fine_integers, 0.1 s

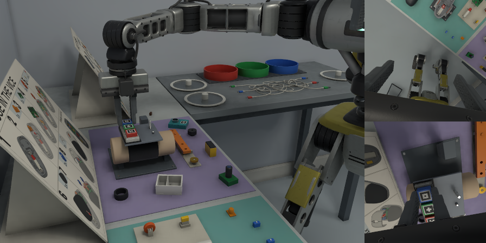R 482 -398 120, 0 0 -100, -92 40 0, 23. L 382 131 391, 0 0 -100, 0 -100 0, 110. Base. Camera 888 267 454, -61 -68 -41, -74 67 -1
48195,-39816,11984,17248,-26245,73,2286,38174,13058,39104,31408,11,9,11000,0,0,0

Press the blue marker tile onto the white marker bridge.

48178,-39860,10935,17243,-26225,67,0,38219,13040,39065,31411,18,-2,11000,-16,2,-1
